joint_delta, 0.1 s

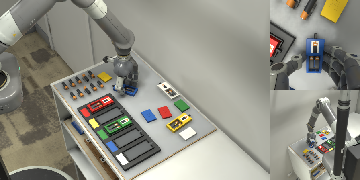R joints -7 50 4 100 -15 35 -43, 605 98 33, 0 0 -100, 66 75 0, 45, tips 0 -36 176, 30 32 178, 0 32 179, -30 32 178. Torso joints 902. Base. Camera 299 -1163 1248, 19 70 -69, 96 -29 -2

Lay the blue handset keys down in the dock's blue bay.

R499501499499499501500484t500511497i500496499m500497499r500496499
